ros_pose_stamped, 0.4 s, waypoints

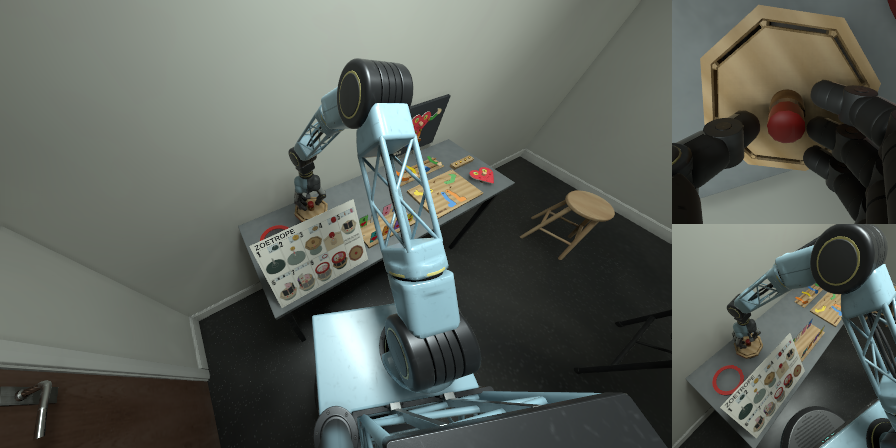R 752 210 108, 2 -2 -100, 8 100 -2, 37, tips 0 -32 176, 30 29 178, 0 29 178, -30 29 178. Camera 13 193 918, 59 -8 -81, -14 -99 0
pose: {position: {x: 0.7515, y: 0.2100, z: 0.1078}, orientation: {x: 0.038, y: 0.999, z: -0.011, w: 0.010}}
gripper: {position: 0.0374}
thumb: {thumb_x: 0.0000, thumb_y: -0.0317, thumb_z: 0.1760}
index: {index_x: 0.0303, index_y: 0.0288, index_z: 0.1783}
middle: {middle_x: 0.0000, middle_y: 0.0289, middle_z: 0.1779}
ring: {ring_x: -0.0303, ring_y: 0.0290, ring_z: 0.1783}

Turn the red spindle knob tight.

pose: {position: {x: 0.7481, y: 0.2115, z: 0.1071}, orientation: {x: -0.367, y: 0.930, z: -0.009, w: 0.009}}
gripper: {position: 0.0371}
thumb: {thumb_x: 0.0000, thumb_y: -0.0316, thumb_z: 0.1761}
index: {index_x: 0.0303, index_y: 0.0289, index_z: 0.1783}
middle: {middle_x: 0.0000, middle_y: 0.0286, middle_z: 0.1778}
